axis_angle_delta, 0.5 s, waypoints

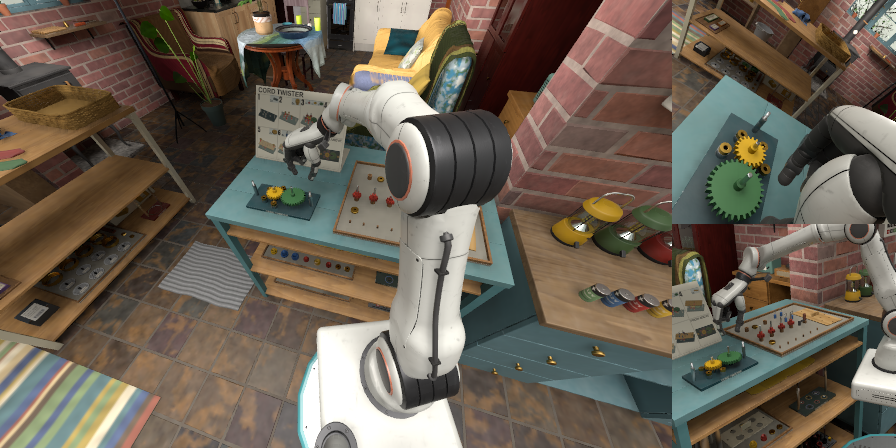R 658 202 140, 4 6 -100, 48 88 7, 24, tips 21 35 177, 21 98 178, 9 62 105, -14 57 94, -30 56 84. Base. Head -6 51. Camera 17 149 645, 62 -6 -78, -10 -100 0

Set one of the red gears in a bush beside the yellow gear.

position: -2.1 -19.5 -1.6; rotation: -0.05 0.07 -1.00 16.5; gripper: 2.4; thumb: 0.0 0.0 0.0; index: 0.0 0.0 0.0; middle: 0.0 0.0 0.0; ring: 0.0 0.0 0.0; little: 0.1 -0.1 -0.1
head: -0.1 0.0
